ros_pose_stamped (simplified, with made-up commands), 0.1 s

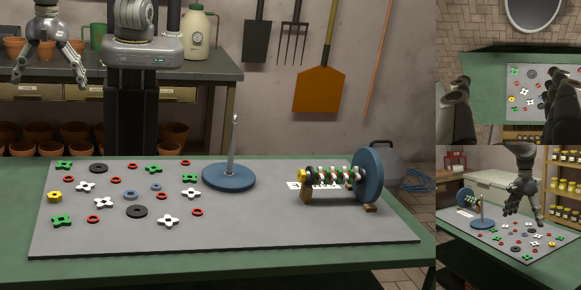R 488 -236 259, 1 0 -100, 0 100 0, 152, tips 0 -92 176, 30 90 178, 0 90 178, -30 90 178. Base. Camera 1895 -29 713, -89 19 -41, 16 98 9
pose: {position: {x: 0.4885, y: -0.2355, z: 0.2588}, orientation: {x: 0.001, y: 1.000, z: 0.000, w: 0.003}}
gripper: {position: 0.1523}
thumb: {thumb_x: 0.0000, thumb_y: -0.0923, thumb_z: 0.1761}
index: {index_x: 0.0303, index_y: 0.0901, index_z: 0.1782}
middle: {middle_x: 0.0000, middle_y: 0.0901, middle_z: 0.1782}
ring: {ring_x: -0.0303, ring_y: 0.0901, ring_z: 0.1782}
base: {forward: 0.0000, left: 0.0000, turn_left: 0.000}

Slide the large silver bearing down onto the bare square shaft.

pose: {position: {x: 0.4912, y: -0.2354, z: 0.2573}, orientation: {x: 0.000, y: 1.000, z: 0.000, w: 0.000}}
base: {forward: 0.0439, left: 0.0000, turn_left: 0.000}
